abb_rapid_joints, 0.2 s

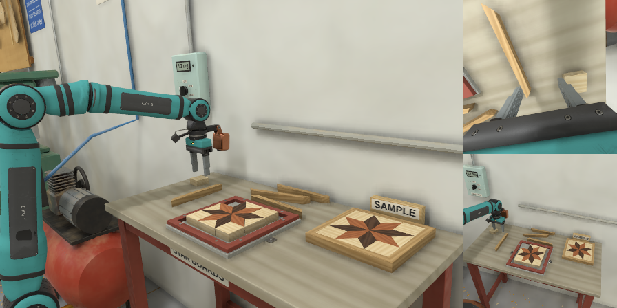R joints -18 2 100 0 77 -2, 648 187 930, 0 -1 -100, -34 94 0, 70. Camera 397 -1138 1291, 26 94 -22, 96 -28 -7
MoveAbsJ [-17.8,2.3,100.4,-0.3,77.4,-2.2], vmax, fine, tool0;
g_MoveTo 70.5;

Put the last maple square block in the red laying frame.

MoveAbsJ [-23.0,4.9,98.1,0.2,76.9,3.9], vmax, fine, tool0;
